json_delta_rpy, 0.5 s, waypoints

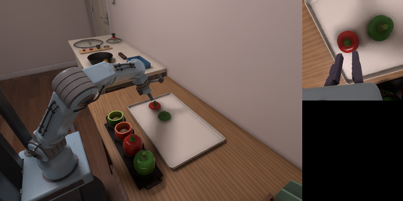R 578 -14 85, 41 -9 -91, -21 -98 0, 22. Camera 223 -631 587, 40 70 -59, 87 -50 0

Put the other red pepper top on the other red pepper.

{"arm": {"position": {"x": 24.9, "y": 3.1, "z": -45.2}, "rotation": {"roll": 0.3, "pitch": -0.1, "yaw": 1.0}}}
